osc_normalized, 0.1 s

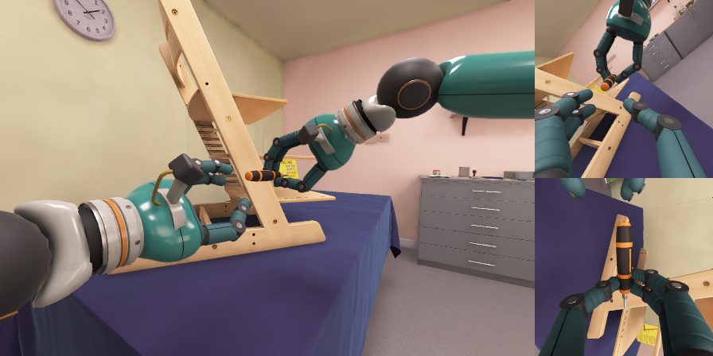R 592 -117 253, 65 57 -50, 38 33 87, 11, tips 0 -13 145, 12 16 147, -12 14 147. L 508 -39 221, 69 -72 3, -50 -50 -71, 40, tips 0 8 146, 12 -50 147, -12 -48 147. Base. Head -11 4. Camera 191 -18 278, 98 -20 -8, -20 -98 0

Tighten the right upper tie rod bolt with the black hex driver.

[0.000, 0.000, 0.000, 0.000, 0.000, 0.000, 1.00, 0.000, 0.000, 0.000, 0.000, 0.000, 0.000, 0.000, 0.000, 0.000, 0.008, -0.008, 0.003, 0.000, 0.000, 0.000, 0.40, 0.000, 0.000, 0.000, 0.000, 0.000, 0.000, 0.000, 0.000, 0.000, 0.000, 0.000, 0.000, 0.000, 0.000]
